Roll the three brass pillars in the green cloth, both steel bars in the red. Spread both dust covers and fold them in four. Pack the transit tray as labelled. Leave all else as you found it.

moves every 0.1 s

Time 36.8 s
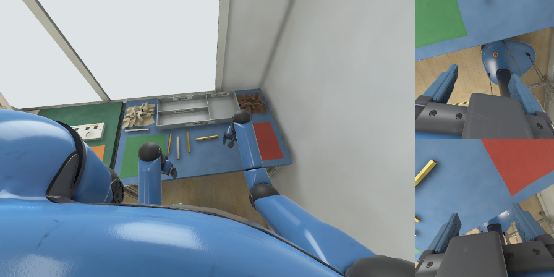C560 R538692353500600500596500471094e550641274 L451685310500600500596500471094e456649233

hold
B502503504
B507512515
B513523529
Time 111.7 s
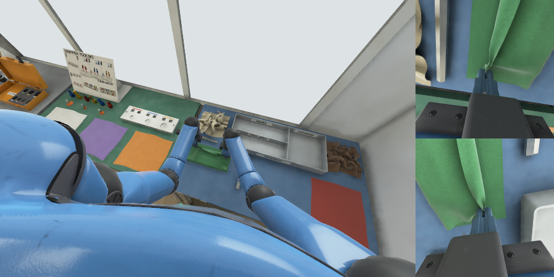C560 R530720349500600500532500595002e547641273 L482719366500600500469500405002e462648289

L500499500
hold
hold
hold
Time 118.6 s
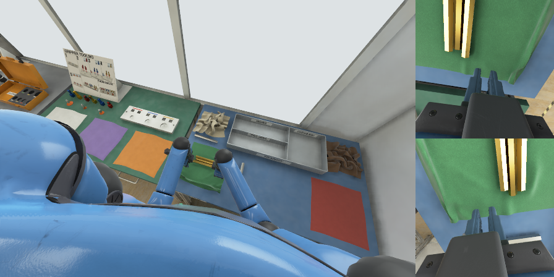C560 R519715321499600500532500595016e550651247 L473715336500600500469500405016e454653258

R514500545 L518499543
R513500545 L518499543
R512499545 L517499543
R512500543 L516500542
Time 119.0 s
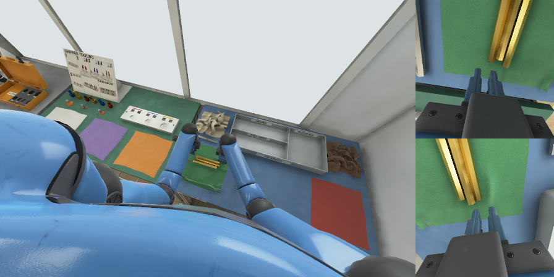C559 R525716341500600500532501595016e547645265 L481715355500600500469500405016e459651279

R511502538 L514502537
R509504531 L512504530
R506507520 L508507520
R503509511 L505509511
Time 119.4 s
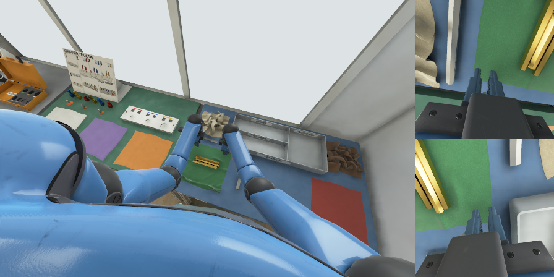C560 R529718354500600499532501595016e546637279 L486717368500600500469500405016e464647292

R502510504 L502510504
R500509501 L500509500
R500507500 L500507500
R500504500 L500505500
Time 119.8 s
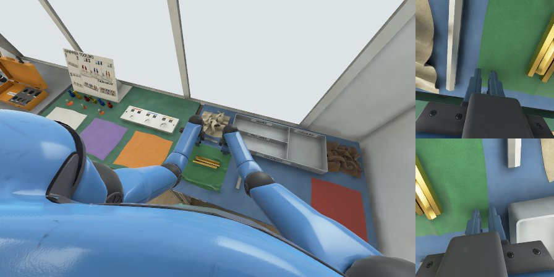C559 R530722356500600500532500595016e546635283 L487721370500600500469500405016e465646295

R500502500
hold
hold
hold
hold
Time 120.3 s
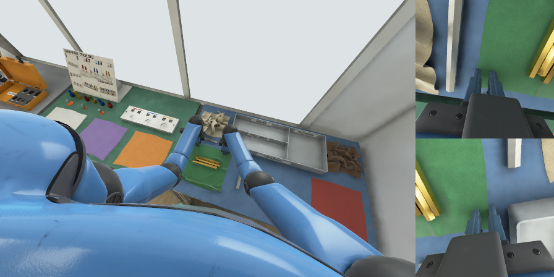C560 R530722356500600500532500595016e546635283 L487722370500600500469500405016e465646295

L500501500
R500501499 L500502501
R499503499 L500503501
R499504498 L500503501
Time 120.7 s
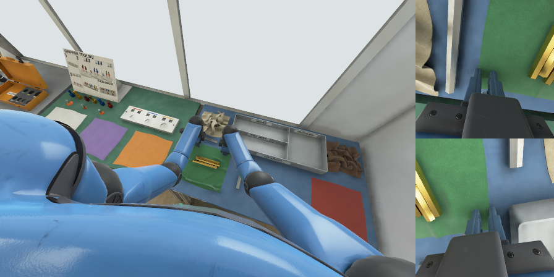C560 R529723356500600500532500595016e545635283 L487723370500600500469500405016e465646295

L501503501
R500502499
L500501500
hold
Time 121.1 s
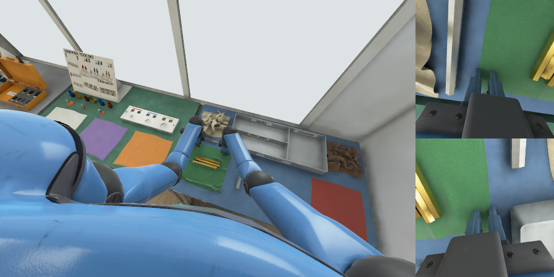C560 R529724355500600500532500595016e545634283 L487724371500600500469500405016e465645296

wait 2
R500500499
R500502499 L500501499
hold
R500502500 L500501500
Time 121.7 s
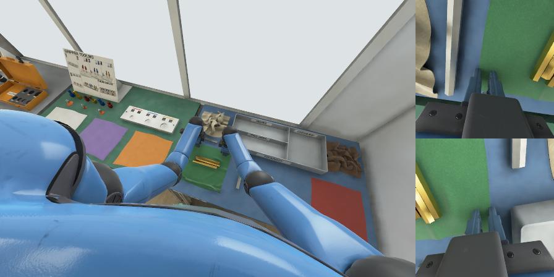C559 R529725355500600500532500595016e545634283 L487724371500600500469500405016e465645296

R500503500 L500501500
L500502500
L500503501
hold
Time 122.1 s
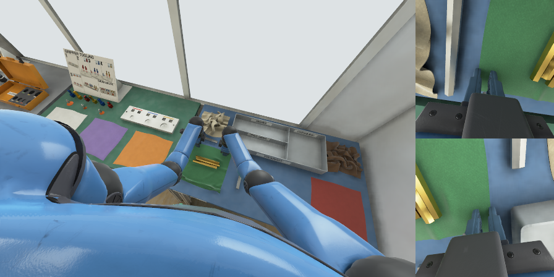C559 R529725356500600500532500595016e545634285 L487725371500600500469500405016e465645297

R500503499499500500496 L500503500500500500496
R500503498 L500503499
R499503497500500500493 L499502498500500500493
R499503496 L499502497
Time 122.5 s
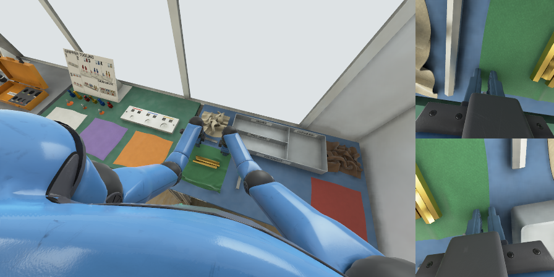C559 R529725356500600501532500595009e545634284 L487725371500600501469500405013e465646296

R500503495499500500495 L499503496500500500494
R499503495499500500495 L499502496
L499502496499500500495
L499503498
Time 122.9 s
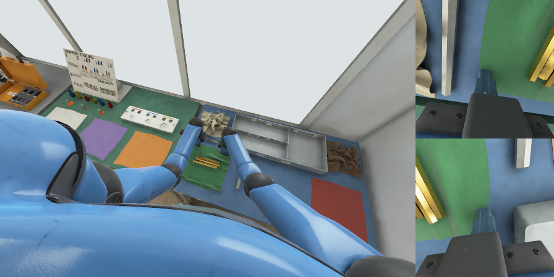C559 R529725354500600500532500595000e545635283 L487725369500600501469501405000e464646295

R500503498
L499502499
hold
hold
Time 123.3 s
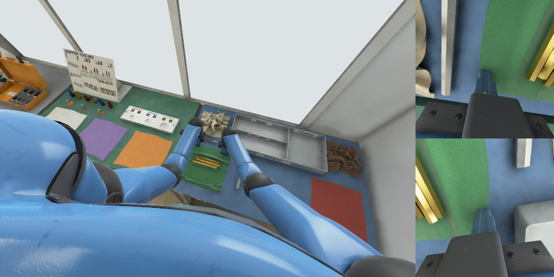C559 R529725354500600500532500595000e545635282 L487725369500600500469500405000e464646295

hold
R500501498 L500500500
R500499498 L500498500
R500496499500501500500 L500495500
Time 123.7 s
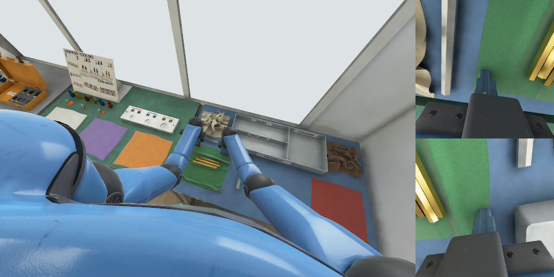C560 R529724354500600500532500595000e545636281 L487724369500600500469500405000e464646294

R500493500500502500500 L500493500500498500500
R501493500500505500500 L500493500500494500500
R501495501500509500507 L499495501500491500510
R502497501500513500500 L499497502500487500507
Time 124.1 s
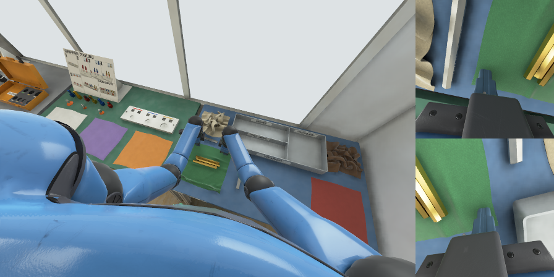C559 R529722354500600500542500591000e546637280 L486722369500600500479500402000e464646294

R502499502500516500500 L500499502500484500500
R502500502500517500500 L500500502500483500500
R502499502500517500510 L500500502500483500506
R502499501500517500500 L499499502500483500500
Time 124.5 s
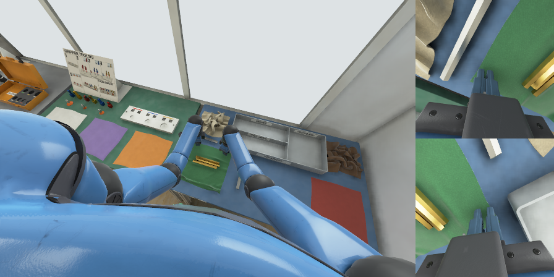C560 R530722355500600500564500577010e546636281 L486721370500600500505500400004e464646295

R502500501500517500500 L499499502500484500500
R502500501500517500500 L500499502500484500500
R502499501500516500505 L500500502500483500511
R502500501500516500500 L499500502500483500500
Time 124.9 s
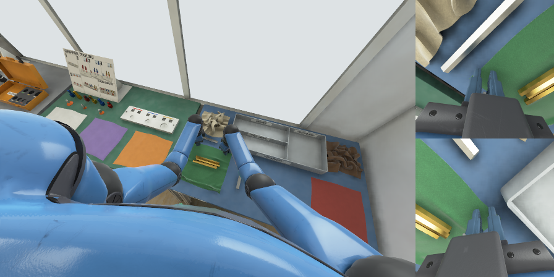C560 R531721355500600500581500559015e546636281 L486721371500600500530500405015e465646296

R502500501500517500500 L499500502500483500500
R502499501500517500500 L500500502500484500500
R502499501500516500505 L500499502500484500505
R502500502500516500500 L499499502500483500500
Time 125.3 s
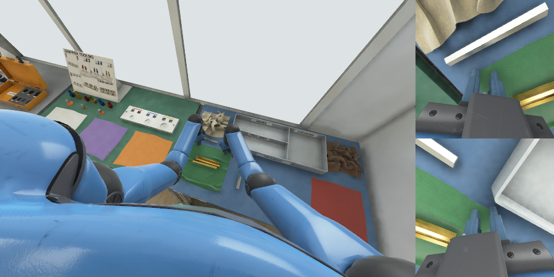C560 R532721356500600500593500536020e547636282 L486721372500600500553500415020e465645297

R502500501500517500500 L499499502500483500500
R502499501500517500500 L500499502500484500500
R502499502500517500506 L500500502500484500506
R502500502500516500500 L499500502500483500500
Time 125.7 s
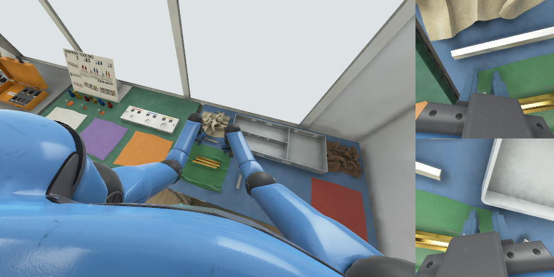C560 R533721357500600500599500510026e547635283 L486721373500600500573500432026e465645298

R503500501500516500500 L499499502500483500500
R503499501500517500500 L500499502500483500500
R502499501500517500506 L500500502500484500506
R502500502500516500500 L499500502500484500500
